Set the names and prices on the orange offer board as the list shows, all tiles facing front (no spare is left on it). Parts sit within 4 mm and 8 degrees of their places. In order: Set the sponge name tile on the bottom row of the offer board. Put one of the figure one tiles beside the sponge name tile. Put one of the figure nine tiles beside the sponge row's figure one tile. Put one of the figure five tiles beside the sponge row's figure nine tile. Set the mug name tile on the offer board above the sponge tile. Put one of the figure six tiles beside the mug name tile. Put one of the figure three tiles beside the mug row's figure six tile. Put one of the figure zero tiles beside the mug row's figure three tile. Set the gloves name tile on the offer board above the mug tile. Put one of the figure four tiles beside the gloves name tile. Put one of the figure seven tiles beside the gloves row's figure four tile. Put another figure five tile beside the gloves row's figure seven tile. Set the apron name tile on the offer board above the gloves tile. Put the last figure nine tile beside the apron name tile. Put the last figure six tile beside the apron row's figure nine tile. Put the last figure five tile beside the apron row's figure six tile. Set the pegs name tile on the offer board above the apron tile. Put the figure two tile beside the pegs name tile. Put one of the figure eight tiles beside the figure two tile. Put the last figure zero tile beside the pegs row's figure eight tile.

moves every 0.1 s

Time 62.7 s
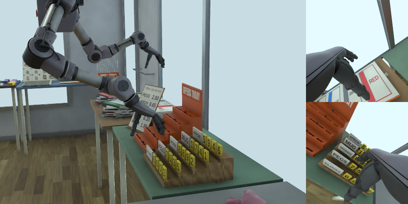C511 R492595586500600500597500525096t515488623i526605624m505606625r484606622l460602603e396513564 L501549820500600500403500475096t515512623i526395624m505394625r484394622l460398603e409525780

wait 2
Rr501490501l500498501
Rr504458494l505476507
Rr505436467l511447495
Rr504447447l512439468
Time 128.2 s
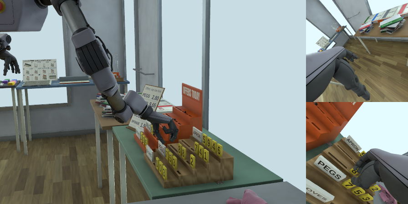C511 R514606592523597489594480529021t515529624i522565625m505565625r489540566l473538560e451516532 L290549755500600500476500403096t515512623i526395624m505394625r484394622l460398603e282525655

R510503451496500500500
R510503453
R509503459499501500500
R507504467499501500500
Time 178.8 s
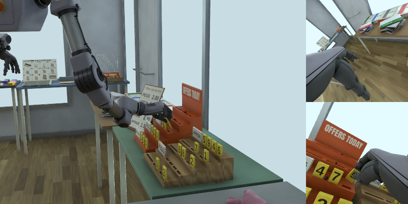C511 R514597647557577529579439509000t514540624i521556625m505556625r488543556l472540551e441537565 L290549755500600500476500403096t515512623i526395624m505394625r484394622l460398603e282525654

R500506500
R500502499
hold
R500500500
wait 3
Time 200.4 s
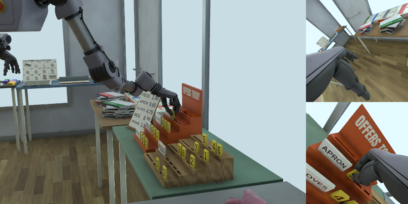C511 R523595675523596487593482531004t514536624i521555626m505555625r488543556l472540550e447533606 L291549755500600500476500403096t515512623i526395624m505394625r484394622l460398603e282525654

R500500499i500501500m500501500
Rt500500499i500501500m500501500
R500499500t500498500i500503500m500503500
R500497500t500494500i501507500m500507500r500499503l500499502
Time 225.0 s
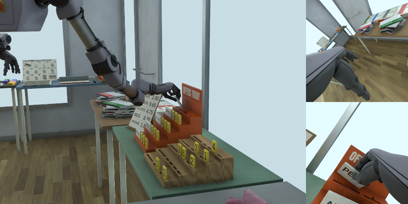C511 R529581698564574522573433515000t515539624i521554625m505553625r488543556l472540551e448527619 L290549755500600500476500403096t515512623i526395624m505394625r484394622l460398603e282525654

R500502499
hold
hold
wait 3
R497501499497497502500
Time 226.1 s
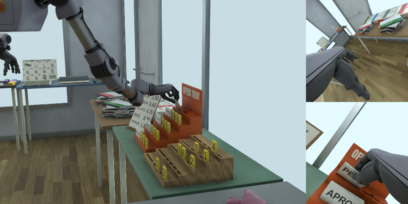C511 R526583697559578521574437523000t515539624i521554625m505553625r488543556l472540551e447530614 L290549755500600500476500403096t515512623i526395624m505394625r484394622l460398603e282525654

R502500498497500508500
R507499499496499512500
R509499501495499516500
R509501503493499516500
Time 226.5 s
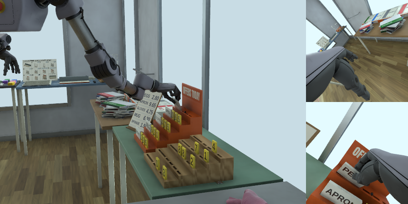C511 R528583696547586518582449526000t515539624i521554625m505554625r488543556l472540551e448530614 L290549755500600500476500403096t515512623i526395624m505394625r484394622l460398603e282525654

R509504504492499516500
R510506505491500515500
R509507504492500514500
R505503503496500509500
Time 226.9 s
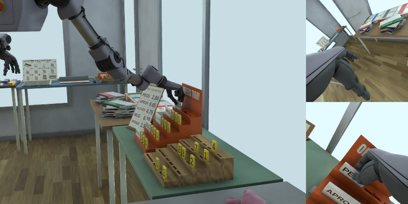C511 R531586698525596508591474532000t515539624i521554625m505553625r488543556l472540551e452523623 L290549755500600500476500403096t515512623i526395624m505394625r484394622l460398603e282525654

hold
R499501500499500500500
hold
hold
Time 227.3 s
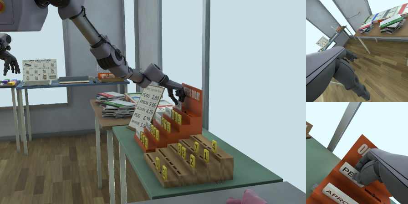C511 R532586698520598505592479532000t515539623i521554625m505553625r488543556l472540551e452521625 L291549755500600500476500403096t515512623i526395624m505394625r484394622l460398603e282525654

Rt504530485i499482492m500484491
R500500500t501511497i500494498m500494498
Rt500499500i500501500m500501500
hold
R499500500t500500499
Rt500500499i500501500m500501500
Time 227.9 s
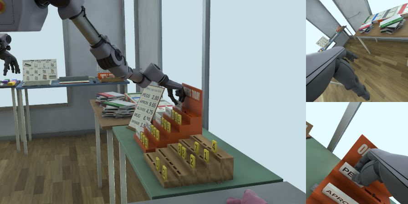C511 R531586698520598505592479532005t515536624i521556625m505555625r488543556l472540551e452522625 L290549755500600500476500403096t515512623i526395624m505394625r484394622l460398603e282525654

R500499500t500498500i500503500m500503500
R501497500t500494500i501507500m500508500r500499503l500499503
R501492500t500492501i501508500m500508500r500498506l501498505
R500487499t500495501i501505500r500498508l501497506
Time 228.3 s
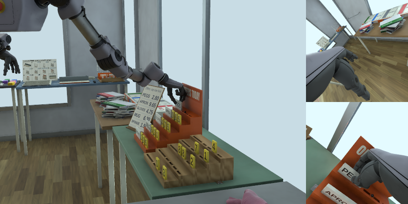C511 R531584698520598505592479532018t515530624i522563625m505562625r488541560l473538554e452522624 L290549755500600500476500403096t515512623i526395624m505394625r484394622l460398603e282525654

R500481497m500504500l500499505
R501480493r500499504l500500504
R501488484m500502500
R501498472r500500502
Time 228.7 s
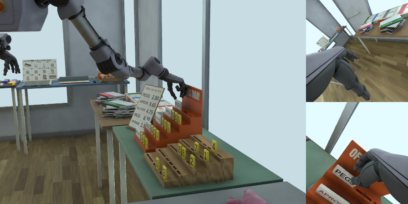C511 R532577695521598505592479532020t515529625i522564625m505565625r489540565l473538559e453526617 L291549755500600500476500403096t515512623i526395624m505394625r484394622l460398603e282525654

R501506461499500500500l500500501
R501509454498500499500
R501510451497501499500m500499500
R501510448497501499500
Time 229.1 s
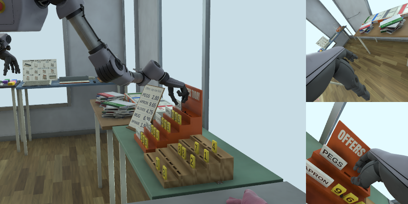C511 R532581672522598502592479532020t515529625i522564625m505565625r489540566l473538559e456531597 L290549755500600500476500403096t515512623i526395624m505394625r484394622l460398603e282525655

R501510449496501498500
R501511448495501498500
R501511449495500498500
R501511448495501497500
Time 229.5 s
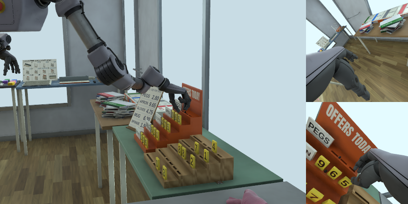C511 R533586649525597495592478533020t515529625i522564625m505564625r489540566l473538559e459530575 L290549755500600500476500403096t515512623i526395624m505394625r484394622l460398603e282525655

R501511449494501497500
R501510451494501498500
R502510450494501497500
R501511449494501497500
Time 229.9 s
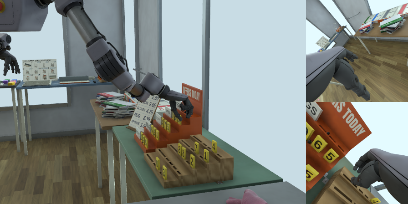C511 R534590626530594486591476534020t515529625i522564625m505564625r489540566l473538559e461525557 L291549755500600500476500403096t515512623i526395624m505394625r484394622l460398603e282525655

R500511449494501498500
R501510448494501497500
R501510448494501497500
R501511448495501498500
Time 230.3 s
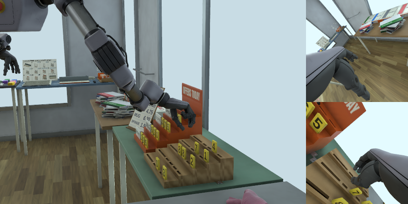C511 R534595603533592477591476535020t515529625i522564625m505564625r489540566l473538559e462517543 L290549755500600500476500403096t515512623i526395624m505394625r484394622l460398603e282525655

R501511449495501498500
R501511448495501498500
R501511448496501498500
R501511448497501498500
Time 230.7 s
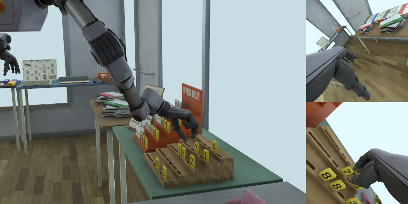C511 R534599583536589472590475535020t515529625i522564625m505564625r489540566l473538559e462510534 L290549755500600500476500403096t515512623i526395624m505394625r484394622l460398603e282525655

R501510452498500499500
R501509455498500500500
R501509463
R501511472
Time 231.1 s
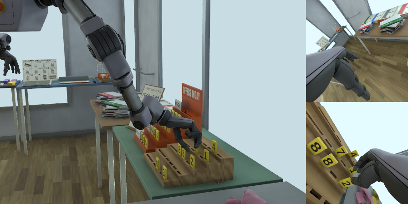C511 R535604561536588469590475535020t515529625i522564625m505564625r489540566l473538559e461505528 L291549755500600500476500403096t515512623i526395624m505394625r484394622l460398603e282525654

R500517483
R500521494
R499519499
R499513500
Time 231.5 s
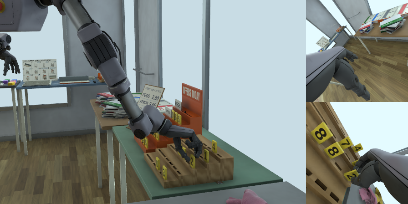C511 R535612558536588469590475535020t515529625i522564625m505564625r489540566l473538559e457511531 L290549755500600500476500403096t515512623i526395624m505394625r484394622l460398603e282525654

R500506500
hold
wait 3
Rt500505500i500496500m500497500
R501500499t500506500i500495500m500495500
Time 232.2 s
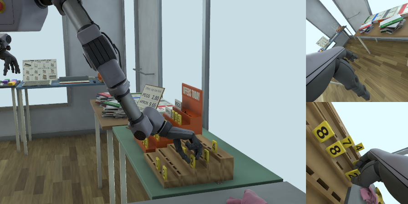C511 R535612558536588469590475535019t515530625i522564625m505564625r489540566l473538559e457513532 L290549755500600500476500403096t515512623i526395624m505394625r484394622l460398603e282525654

Rt500506500i500495500
Rt500506500i499494500m500495500
Rt500506500i499495500m500495500
Rt500506500i499494500m500495500
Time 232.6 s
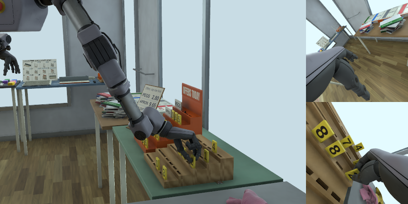C511 R535613558536588469590475535006t515537625i521557626m505558625r489540566l473538559e457513532 L290549755500600500476500403096t515512623i526395624m505394625r484394622l460398603e282525654

Rt500502499i500498499m500499500
R500499500t502518493i499491496m500493496r500500499l500500499
R500494500t505533483i499484492m500486491r500500497l500500497
R500487501t507543474i498478489m500480488
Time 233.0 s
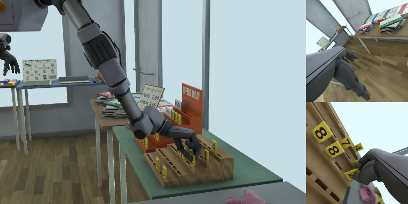C511 R535611558536588469590475535001t514539624i521556625m505556625r489540564l473538558e457512531 L290549755500600500476500403096t515512623i526395624m505394625r484394622l460398603e282525654

R501479505500500499500t507541475r500500497
R501473511i498478489r500500497l500500498
R500475524501500499500i498477489l500500498
R500479537501500498500r500500497l500500498
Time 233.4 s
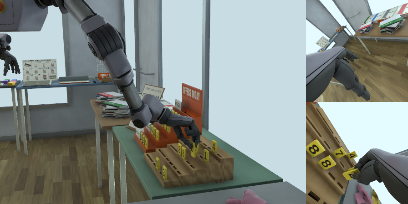C511 R535600566538588470590474535001t514540624i521556625m505556625r489540561l473538555e462504528 L291549755500600500476500403096t515512623i526395624m505394625r484394622l460398603e282525654

R499482546502500497500r500501497l500500498
R499483549502501496500
R500484550503501495500r500501497l500501498
R500485550504500495500
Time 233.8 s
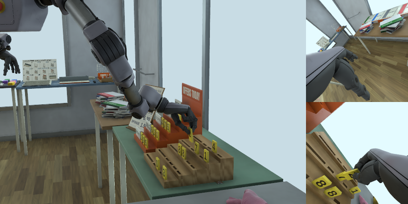C511 R535592588543586473588467533001t514540624i521556625m505556625r488541557l473538553e463509533 L290549755500600500476500403096t515512623i526395624m505394625r484394622l460398603e282525654

R499485550504500494500
R499485550505501493500r500501499l500501498
R499486552505501492500
R499488552505500492500
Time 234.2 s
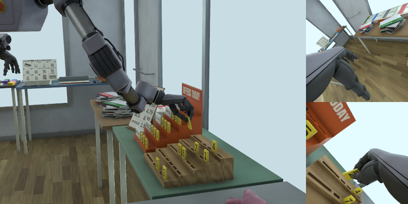C511 R535586611551583479585455529001t514540624i521556625m505556625r488542556l472539551e459520545 L290549755500600500476500403096t515512623i526395624m505394625r484394622l460398603e282525654

R499490551506500493500
R499491551506501493500
R499492551505501493500
R499493552505500493500
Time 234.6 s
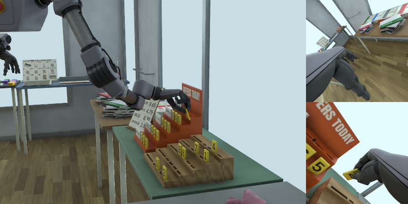C511 R535582634560579485580444524001t514540624i521556625m505556625r488542556l472539551e453531563 L290549755500600500476500403096t515512623i526395624m505394625r484394622l460398603e282525654

R500494552504500493500
R500495553504500494500
R499496554504500495500
R500497551503500496500
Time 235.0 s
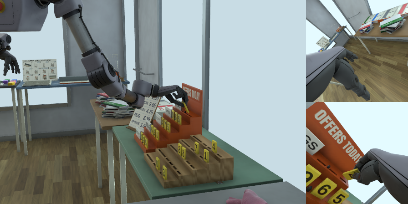C511 R535580655566574488575437521001t514540624i521556625m505556625r488542556l472539551e449536586 L290549755500600500476500403096t515512623i526395624m505394625r484394622l460398603e282525654

R500497547502500497500
R500497541502500498500
R499500534
R500503527
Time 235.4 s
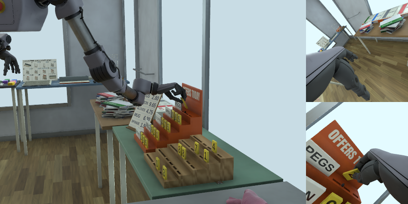C511 R535579675568572490573434519001t514540624i521556625m505556625r488542556l472539551e448533606 L290549755500600500476500403096t515512623i526395624m505394625r484394622l460398603e282525654

R500507515
R500509505
R500507500t508539476i498476488r500501500l500501500
hold
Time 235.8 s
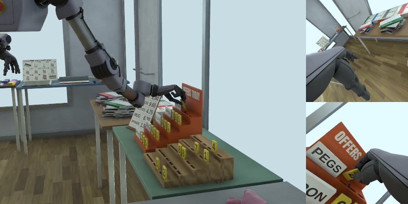C511 R535582677568572490573434519001t514540624i521556625m505556625r488543556l472540551e448530613 L290549755500600500476500403096t515512623i526395624m505394625r484394622l460398603e282525654

hold
hold
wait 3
R496503498501500500500
R493506496502500499500
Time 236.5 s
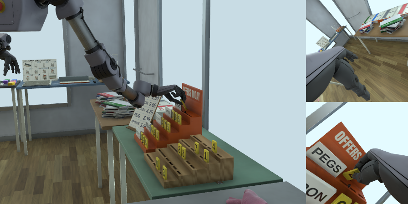C511 R534582677568573490573434518001t514540624i521556625m505556625r488543556l472540551e448531612 L291549755500600500476500403096t515512623i526395624m505394625r484394622l460398603e282525654

R492507496
R494505497500500501500
R497503497499500504500
R501500498498499508500
